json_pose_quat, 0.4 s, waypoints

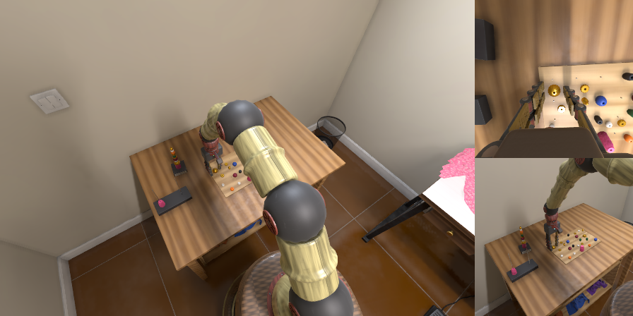R 672 184 29, 0 0 -100, 38 -93 0, 43. Base. Camera 52 181 977, 57 -11 -81, -18 -98 0
{"arm": {"position": [0.672, 0.184, 0.029], "rotation": [0.000, 0.982, 0.191, 0.000], "gripper": 0.043}, "base": [0.000, 0.000, 0.000]}

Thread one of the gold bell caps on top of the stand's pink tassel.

{"arm": {"position": [0.673, 0.184, 0.030], "rotation": [-0.001, 0.982, 0.190, -0.003], "gripper": 0.022}}
